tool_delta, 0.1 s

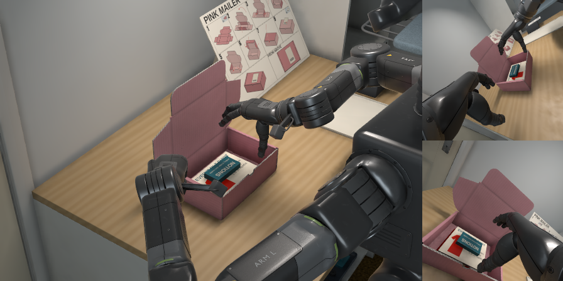R 78 892 1226, -30 93 22, -74 -37 56, 96, tips 15 -13 123, 21 106 124, 4 107 125, -13 107 121, -28 104 102. L -65 872 1008, 1 94 34, -4 34 -94, 73, tips 15 -2 125, 24 -90 126, 7 -91 125, -10 -40 66, -21 -39 60. Base. Camera 1044, 0 59 81, 100 0 0

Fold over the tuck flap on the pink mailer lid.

Rt500500500i500500500m500500500r500500501l500501499 L500500500500500500502t500502500i499496500m499498500r500501503l500500500 B500500500
